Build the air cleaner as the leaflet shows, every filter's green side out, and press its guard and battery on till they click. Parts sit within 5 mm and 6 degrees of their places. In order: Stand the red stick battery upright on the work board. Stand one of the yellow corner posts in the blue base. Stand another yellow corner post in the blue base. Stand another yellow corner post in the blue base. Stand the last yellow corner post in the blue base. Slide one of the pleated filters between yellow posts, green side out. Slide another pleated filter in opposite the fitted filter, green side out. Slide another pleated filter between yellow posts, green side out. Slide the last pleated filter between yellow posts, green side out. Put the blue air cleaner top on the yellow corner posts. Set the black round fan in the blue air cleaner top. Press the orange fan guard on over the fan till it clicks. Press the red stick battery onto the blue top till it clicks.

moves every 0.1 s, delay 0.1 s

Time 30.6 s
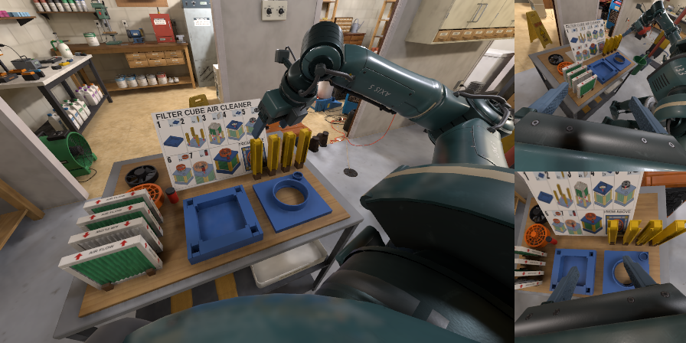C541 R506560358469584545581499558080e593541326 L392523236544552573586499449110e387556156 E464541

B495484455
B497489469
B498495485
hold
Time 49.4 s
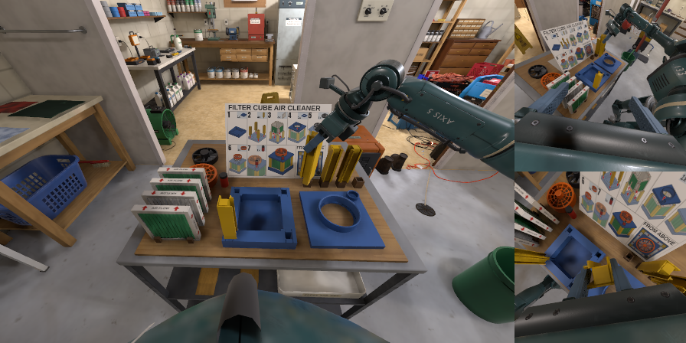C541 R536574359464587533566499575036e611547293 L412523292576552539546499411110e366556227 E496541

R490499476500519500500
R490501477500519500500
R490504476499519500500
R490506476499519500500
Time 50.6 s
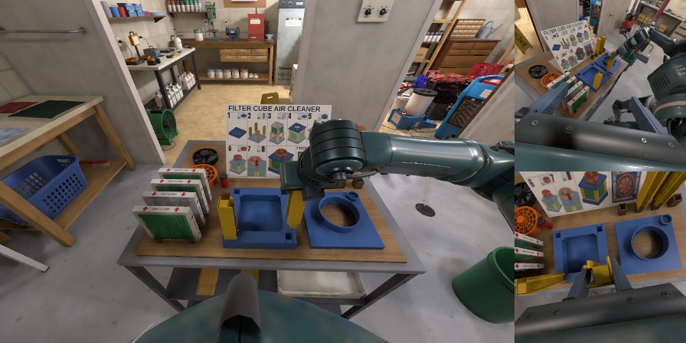C541 R522585325500587549600500502036e596548304 L412523292576552539546499411110e366556227 E496541

R498506495500504500500e494499503
Re497498501
R500501499
hold
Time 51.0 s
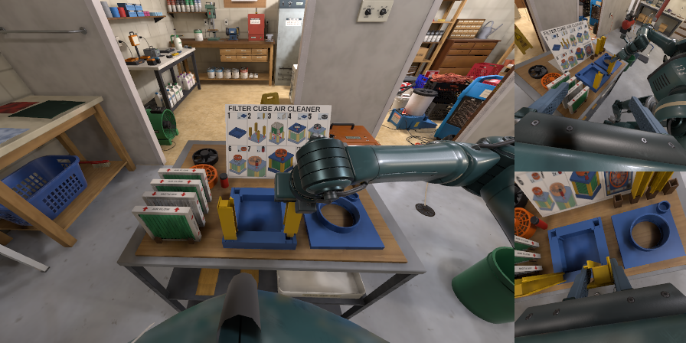C541 R522588323502587549600500496036e595548305 L412524292576552539547499411110e366557227 E496541

hold
hold
hold
R499505501500499500500
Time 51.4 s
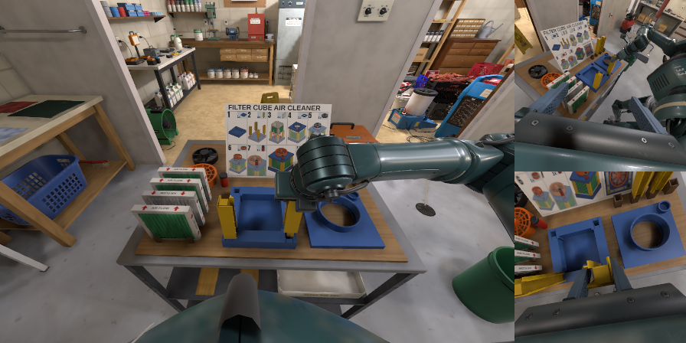C541 R522587323502587549600500496036e595547305 L412523292576552539546499411110e366556227 E496541

R499510501501499500500
R500513501501499500500
R500513500
R500514500
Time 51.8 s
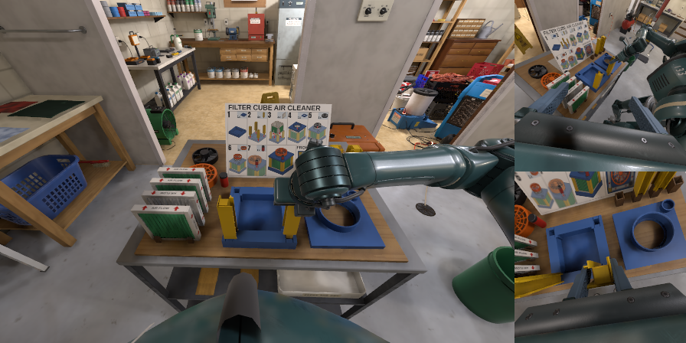C541 R521592324501587550600500498036e595549305 L412523292576552539546499411110e366556227 E496541

R500515500
R500514500
R500512500
R500507500
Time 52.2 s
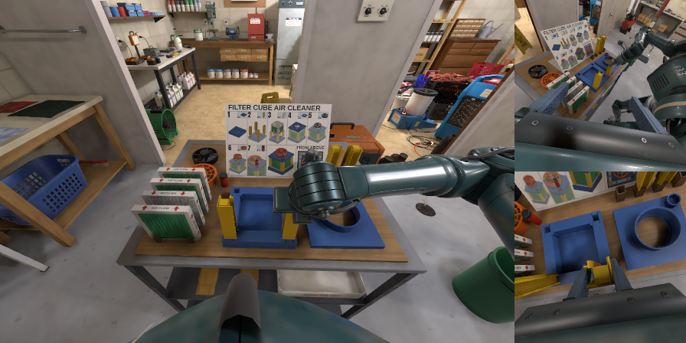C541 R521598323501587550600500498036e595552304 L412523292576552539546499411110e366556227 E496541

hold
hold
R500501500500500500511
hold
hold
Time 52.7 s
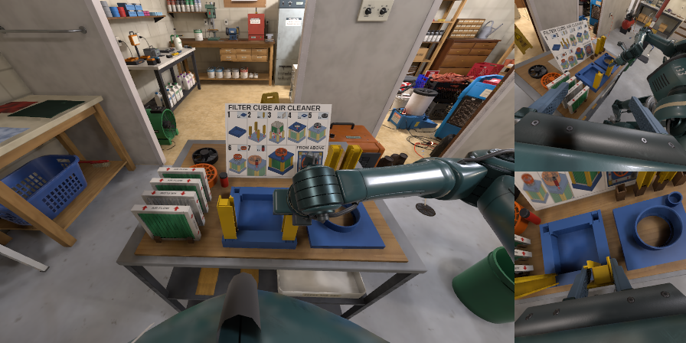C541 R521599324501587550600500498036e596553304 L412523292576552539546499411110e366556227 E496541

hold
hold
hold
R500490500
R500479500
